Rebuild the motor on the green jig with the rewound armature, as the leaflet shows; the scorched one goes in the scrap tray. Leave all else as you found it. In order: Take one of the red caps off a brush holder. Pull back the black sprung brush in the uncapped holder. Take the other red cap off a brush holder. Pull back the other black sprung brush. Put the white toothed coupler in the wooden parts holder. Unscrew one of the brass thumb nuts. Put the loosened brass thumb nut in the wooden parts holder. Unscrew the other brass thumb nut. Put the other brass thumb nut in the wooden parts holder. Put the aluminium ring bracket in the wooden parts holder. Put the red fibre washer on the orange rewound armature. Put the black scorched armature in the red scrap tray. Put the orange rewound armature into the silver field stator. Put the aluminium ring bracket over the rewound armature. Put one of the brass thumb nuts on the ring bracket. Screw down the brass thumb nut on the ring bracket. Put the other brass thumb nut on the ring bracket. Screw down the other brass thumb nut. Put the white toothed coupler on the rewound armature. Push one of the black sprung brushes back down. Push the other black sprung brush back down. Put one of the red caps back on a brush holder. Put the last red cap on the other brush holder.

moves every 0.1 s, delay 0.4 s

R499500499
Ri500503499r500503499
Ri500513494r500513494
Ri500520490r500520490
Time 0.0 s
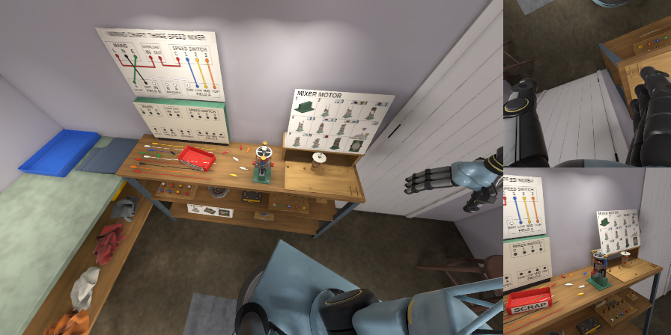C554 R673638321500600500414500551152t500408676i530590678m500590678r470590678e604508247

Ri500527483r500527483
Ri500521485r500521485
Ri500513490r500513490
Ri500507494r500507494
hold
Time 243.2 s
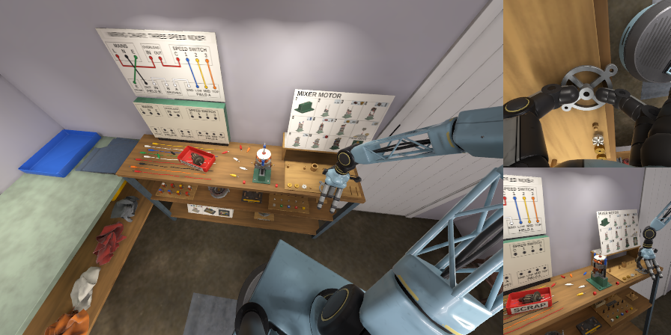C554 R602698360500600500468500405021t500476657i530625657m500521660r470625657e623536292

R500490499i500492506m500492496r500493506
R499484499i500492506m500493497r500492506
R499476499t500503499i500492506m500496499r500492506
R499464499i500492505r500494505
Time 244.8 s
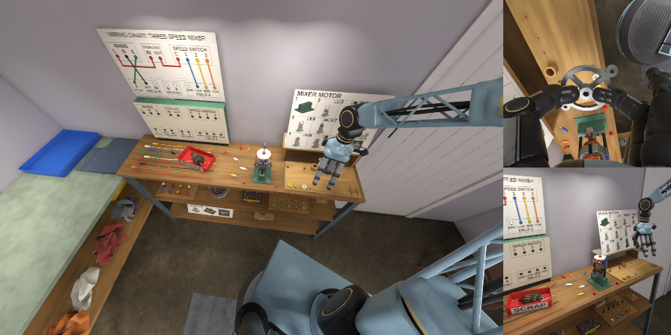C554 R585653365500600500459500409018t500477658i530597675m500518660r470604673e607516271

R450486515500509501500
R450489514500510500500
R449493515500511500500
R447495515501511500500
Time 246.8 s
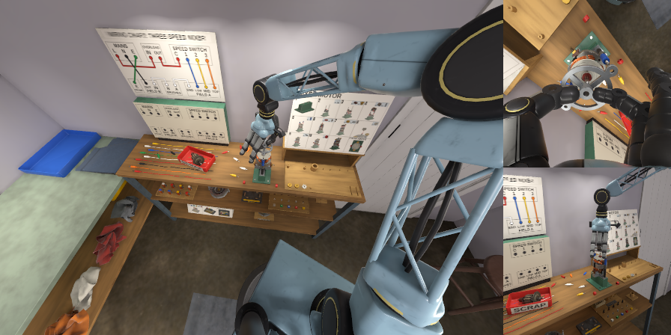C554 R515644386501600500421500439018t500477658i530597675m500518660r470606672e575523301

R499501499
R499503498501499499500i500501499
R500505498501498498500
R499504498501499498500
R499503499
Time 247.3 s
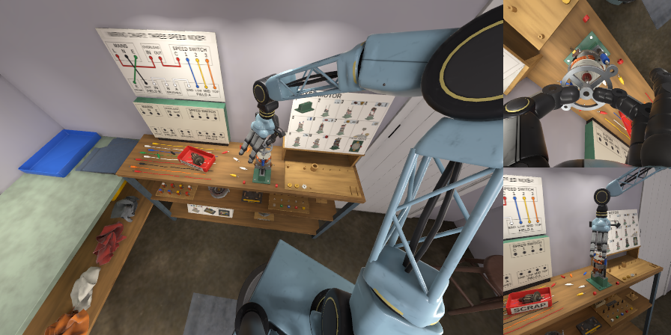C554 R515644386500600500421500439018t500477658i530602673m500518661r470610669e575523301

R499502499
R500502499
R500502499
R500503498
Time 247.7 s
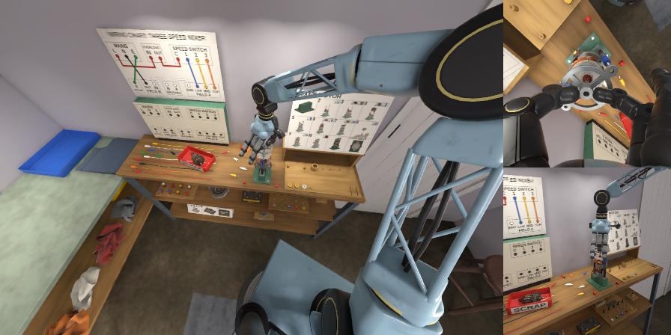C554 R515645386502600501422502438018t500477658i530602672m500518661r470610669e574523301

R500504498
R500505499
R500505499
R500504499
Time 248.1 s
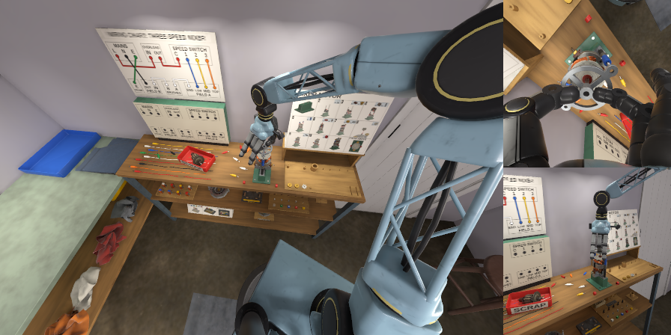C554 R515646386503600501422503438018t500477658i530602672m500518661r470610669e574523301

R500503499
hold
R500502499
R499502499
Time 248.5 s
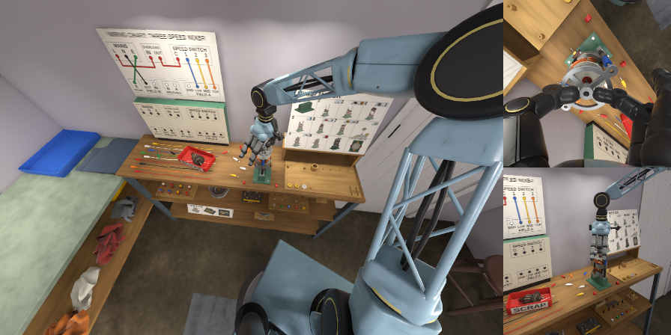C554 R515648386503600501422503438018t500477658i530602672m500518661r470610669e574524302

R499503499
hold
R500502499
R500503499
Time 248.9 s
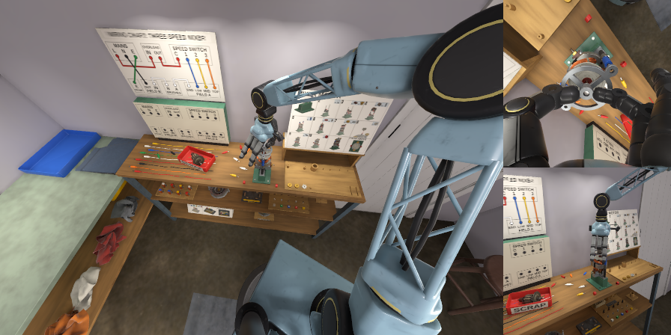C554 R515649386503600501422503438018t500477658i530602672m500518661r470610669e574524303

R500505499
R499505499
R499506499
R499506499
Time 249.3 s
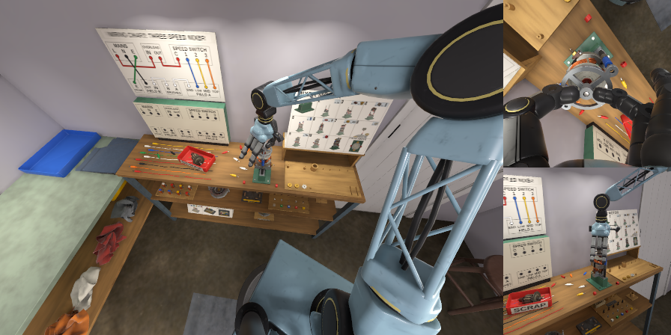C554 R515650386503600501422503438018t500477658i530602672m500518661r470610669e574524303

R500505499
R500504498
R499503498
R499503499
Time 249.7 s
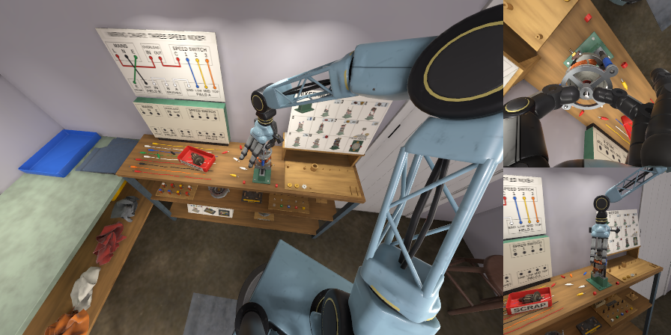C554 R515652386503600501422503438018t500477657i530602672m500518661r470610669e574525304

hold
R500500499
Ri500498501m500495498r500501499
Ri500497502
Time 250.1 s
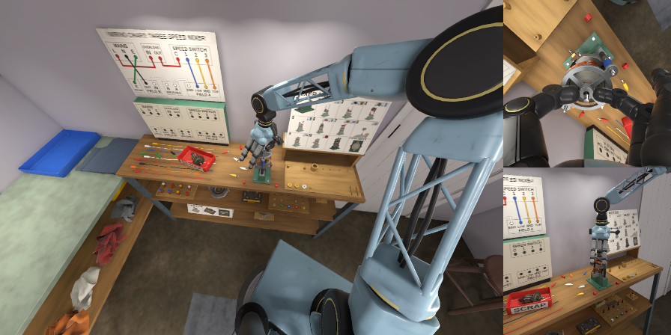C554 R515654386503600501422503438018t500477657i530602672m500519661r470610669e573526305

Ri500496502r500500499
Rr500501499
hold
Ri500499501r500505497
Rt500501499m500498499r500502499
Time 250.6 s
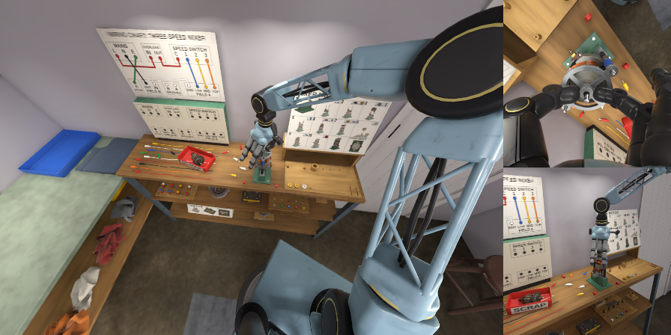C554 R515654386503600501422503438018t500477657i530601673m500519661r470608670e574526305

Rt500499500i500501500m500500501r500501500
Rm500501500
Rt500499500i500500499m500501500
Rt500499500m500502500
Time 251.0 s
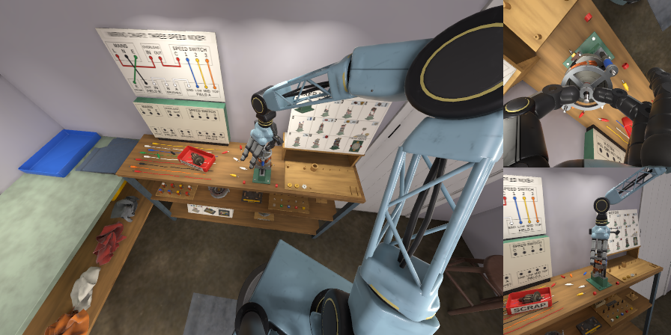C554 R515654386503600501422503438018t500477657i530598675m500519661r470606672e574526305

Rt500497500i500502499m500503500r500502499
Rt500494500i500507497m500508499r500505496
Rt500496500i500513492m500507499r500512491
Rt500498501i500516490m500504500r500514489
Ri500515490m500501500r500513490
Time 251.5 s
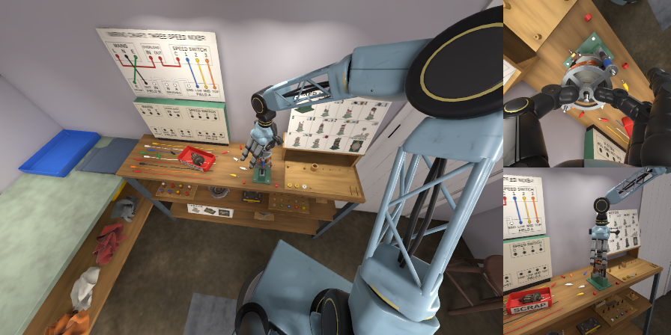C554 R515654386503600501422503438021t500476657i530598674m500520661r470605672e574526305

Ri500511492r500509493
Ri500508494
R499494499r500502498
R499485499i500503497
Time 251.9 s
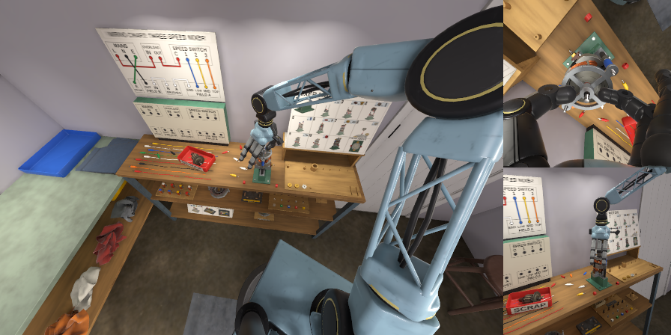C554 R515654386503600501422503438031t500472657i530611667m500526660r470615665e574526305

R502476498r500501499
R506471498i500501499r500504496
R520478496499494500500r500504496
R536489493499485501500
